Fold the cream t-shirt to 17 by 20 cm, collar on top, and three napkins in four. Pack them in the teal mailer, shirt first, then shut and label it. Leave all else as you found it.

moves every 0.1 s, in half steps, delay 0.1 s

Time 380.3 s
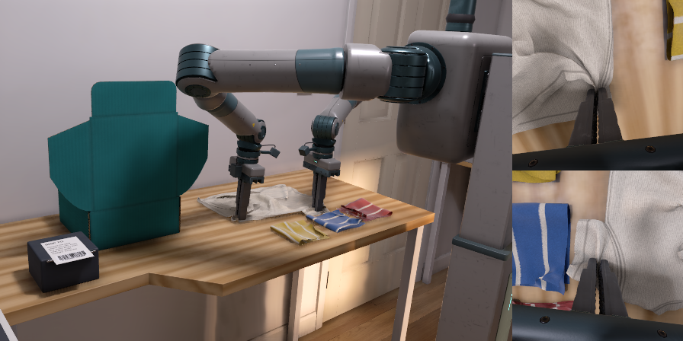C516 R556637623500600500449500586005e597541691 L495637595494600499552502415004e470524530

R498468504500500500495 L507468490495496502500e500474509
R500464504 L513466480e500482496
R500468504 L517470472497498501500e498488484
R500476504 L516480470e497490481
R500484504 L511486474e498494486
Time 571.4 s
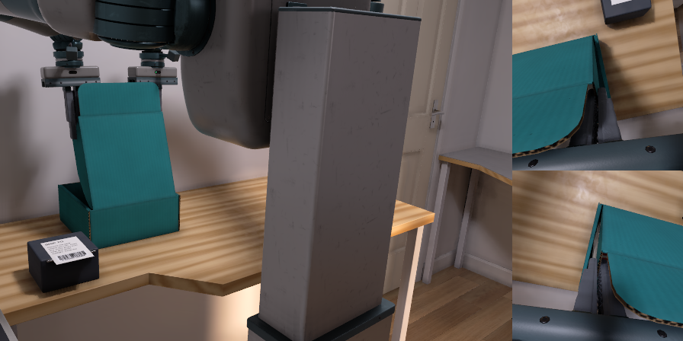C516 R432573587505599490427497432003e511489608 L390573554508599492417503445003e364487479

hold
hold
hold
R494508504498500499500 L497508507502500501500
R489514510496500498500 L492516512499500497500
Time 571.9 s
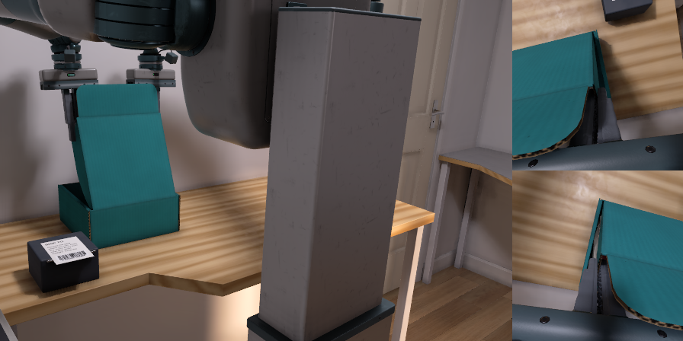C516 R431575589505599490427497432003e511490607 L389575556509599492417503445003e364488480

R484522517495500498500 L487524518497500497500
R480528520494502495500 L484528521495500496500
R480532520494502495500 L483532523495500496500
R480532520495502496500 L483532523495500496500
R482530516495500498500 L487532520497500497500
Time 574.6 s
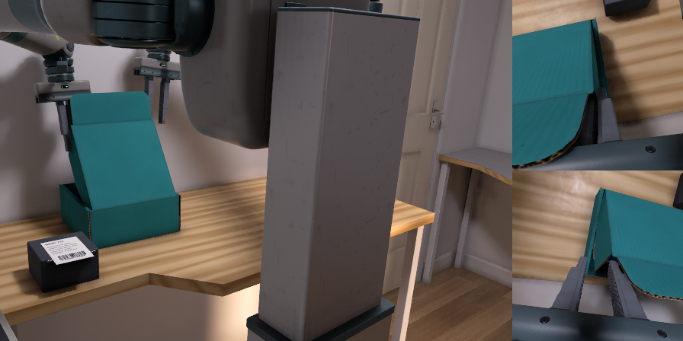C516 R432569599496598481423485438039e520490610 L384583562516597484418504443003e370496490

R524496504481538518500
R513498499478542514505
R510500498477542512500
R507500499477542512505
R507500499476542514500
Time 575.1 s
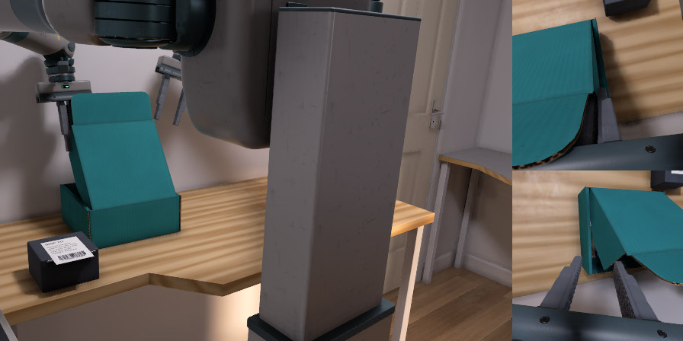C516 R438568601477594473413468462048e538494614 L384583562516597484418504444003e370496490

R505502498476542514505e556522501 L501502498
R505502498475542513500
R503502497474540510505
R504504495469538506500
R502504495465534504505
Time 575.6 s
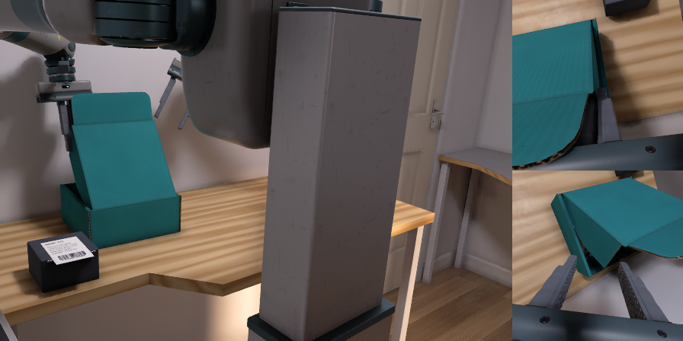C516 R440569602461586467410457495063e550499614 L385583562515598484418504444003e370496490

R502508495463534503500
R502510496463532503504
R502512496463532503500
R502514496462532503505
R501516494462532503500
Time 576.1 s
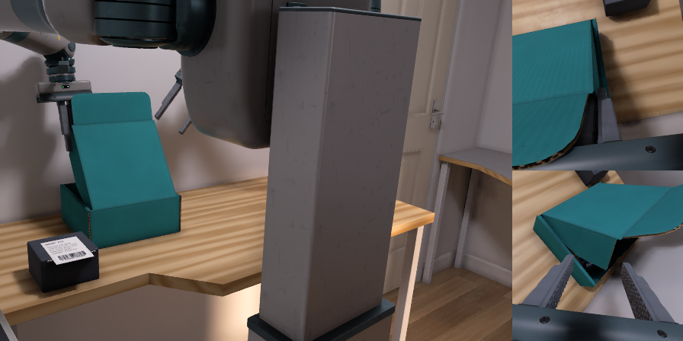C516 R440571601450575457414458527072e557505613 L385583562515597484418504444003e370496490

R499514493462532503505
R499514493460530502500
R499516493459528499505
R499518493457524498500
R498518490455522497504
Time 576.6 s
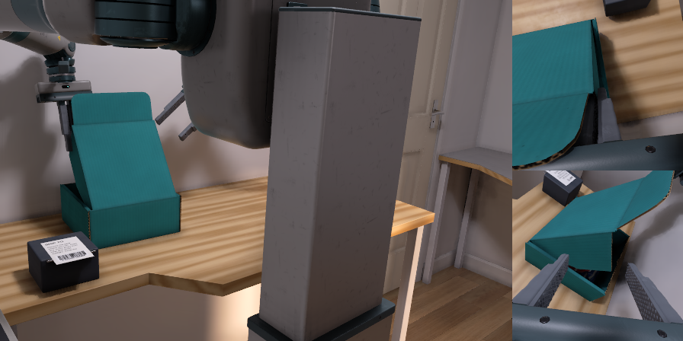C516 R440574601440563451422467553087e561513612 L385583562515597484418504444003e370496490

R498518490455522497500
R498520490455522497505
R499520493455522497500
R499520493455522497505e496544489
R498518495455520497500
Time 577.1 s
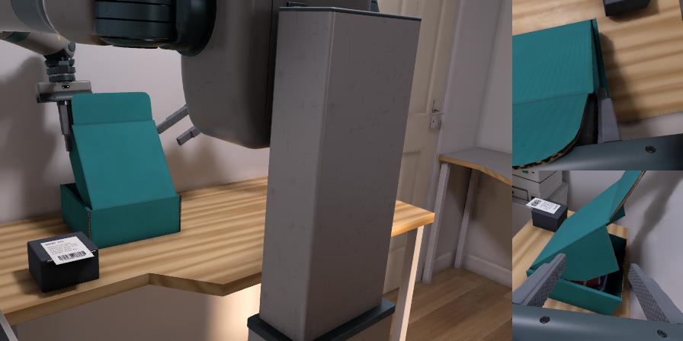C516 R440579600432546443433491573096e563523609 L385583562515597484418504444003e370496490

R498518495456520496505
R498518495454516495500
R499518493452512494504
R499518493452508494500
R497518492452508494505
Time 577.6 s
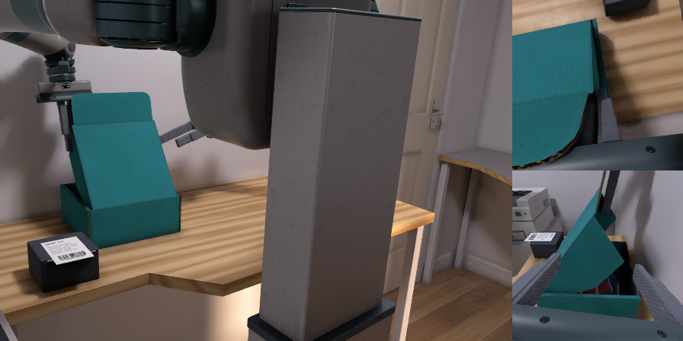C516 R440583599426530440443518580110e562531607 L385583562515597484418504444003e370497490

R499518493452508494500
R497516492450508493507
R497512492450508493500
R496508494454508495500
R498504495467506496500
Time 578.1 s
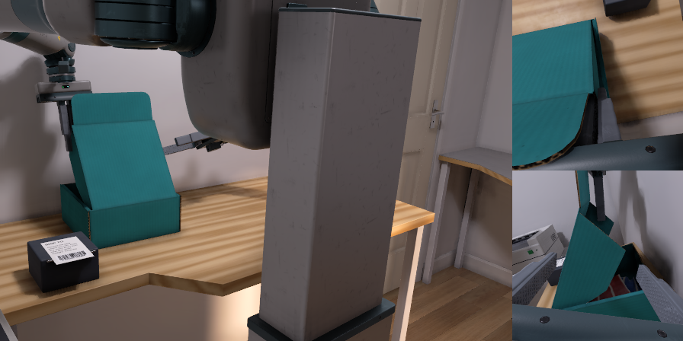C516 R439587598424512437448548571122e558541603 L385583562516597484418504444003e370497490

hold
hold
hold
R499498497
hold
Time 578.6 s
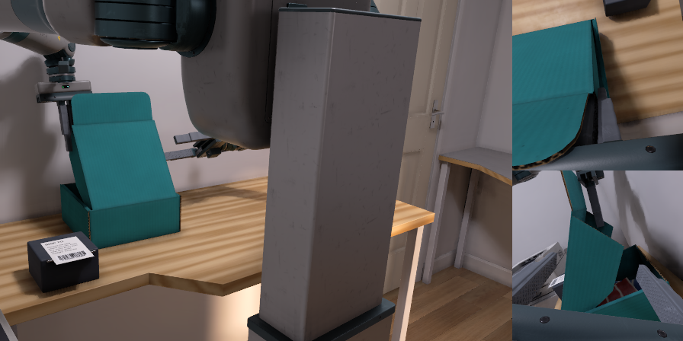C516 R439587598422504437451559565122e557544602 L385583562516597484418504444003e370497490

R497498492497502501500
R494496480496504500500
R485496469493506501500
R475494463491508500500
R466496459491506500497e487512494
R460498458
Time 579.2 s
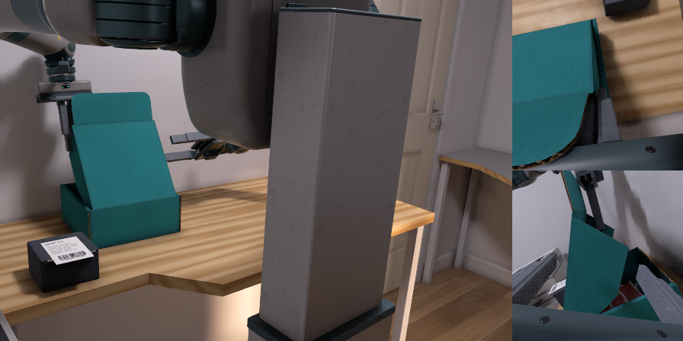C516 R436587594420501440453561564122e558546601 L385583562515597484418504444003e370497490

R459498464498502499497
R464496473
R476498480
hold
R494498493
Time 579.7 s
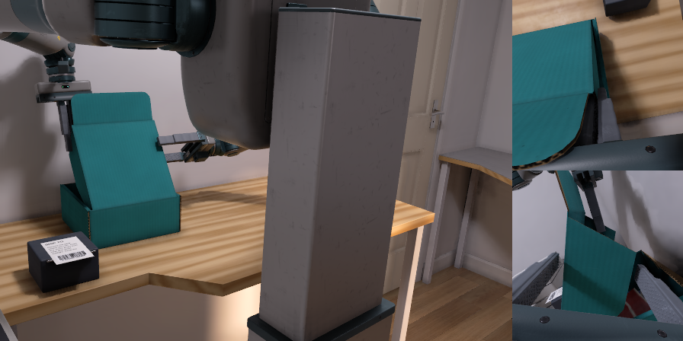C516 R429587588419500441454562563116e555547600 L385583562516597484418504444003e370497490

hold
R499498497500500500497
hold
R501498498500500500497
hold
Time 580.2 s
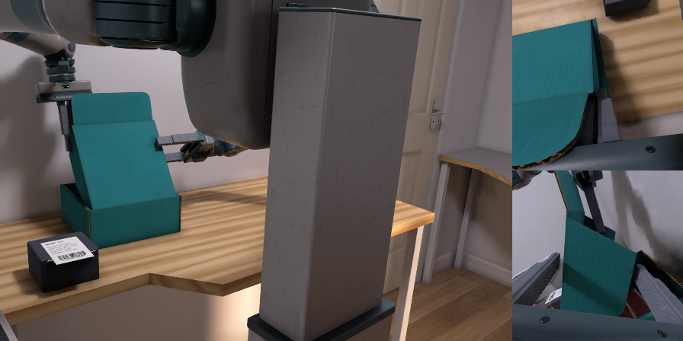C516 R429587588419500441454562563110e554548600 L385583562516597484418504444003e370497490

R502498496500500500497
hold
R500498496500500500497
hold
R499498497500500500497
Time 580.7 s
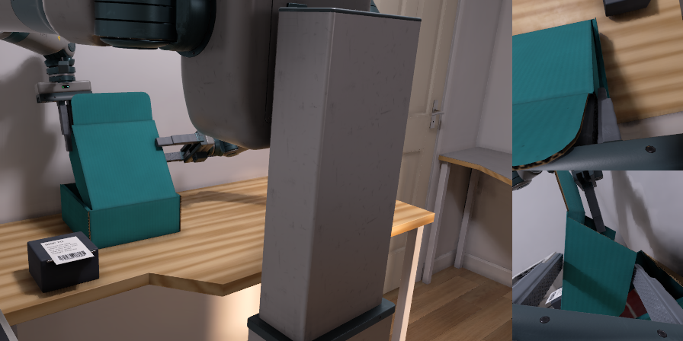C516 R429587588419500441454562563104e554548600 L385583562516597484418504444003e370497490

hold
R499498497502500501497
hold
R499498497500500500497
hold
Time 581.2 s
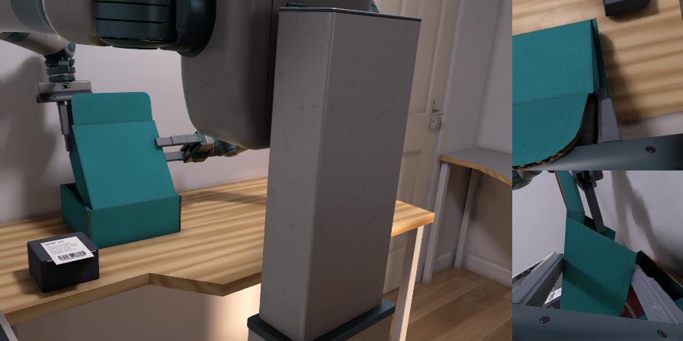C516 R429587588419500441453562563096e554548600 L385583562516597484418504444003e370497490

R501498498500500500497
hold
hold
L499502497
hold
hold
L499502497504500500523
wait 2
